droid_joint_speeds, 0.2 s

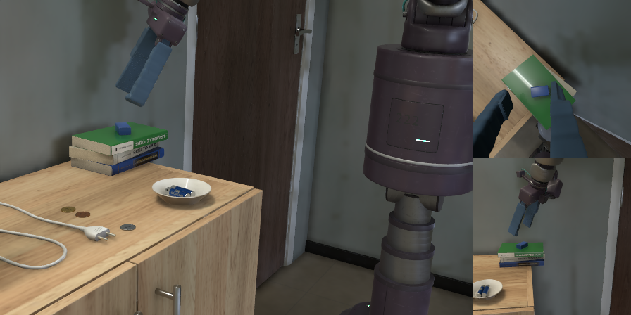R joints -15 22 36 5 -30 17 167, 583 -521 964, 25 -43 -87, -61 -77 20, 76. Torso joints 236. Camera 1605 309 1200, -84 -45 -28, -49 87 5

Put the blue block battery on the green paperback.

[0.05, -0.21, 0.00, 0.13, -0.84, -0.04, 0.39, 0.35, 0.002]
